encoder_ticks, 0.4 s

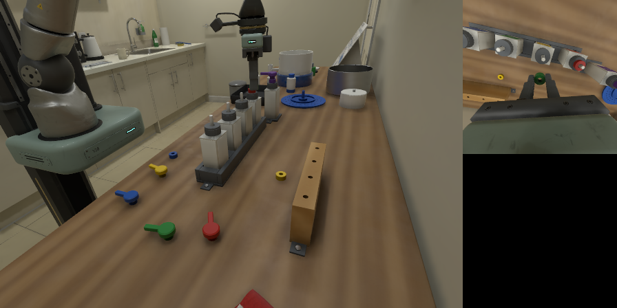R joints -18 27 5 95 -2 57 7, 537 194 178, 1 1 -100, -27 96 1, 23. Torso joints 492. Base. Camera 730 -422 330, -35 80 -49, 93 37 -7
1848,2360,2102,3132,2022,2696,2133,23,492,0,0,2048

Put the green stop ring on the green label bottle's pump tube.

1920,2260,2076,3259,2043,2669,2093,19,492,0,0,2048
